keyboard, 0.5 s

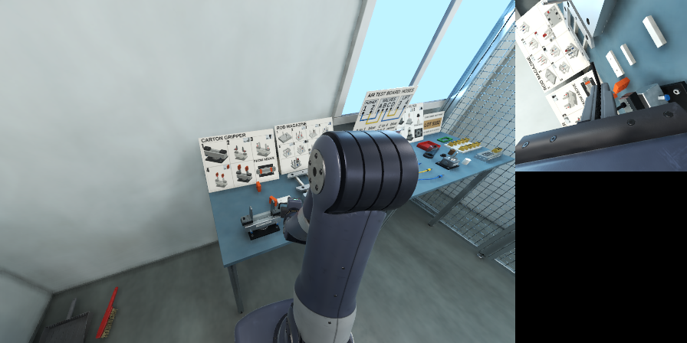R 141 560 480, 11 50 86, -8 87 -50, 4. Base. Camera 1550, 0 62 78, 100 0 0

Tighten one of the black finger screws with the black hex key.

> a7 r2 s13 e19 x4
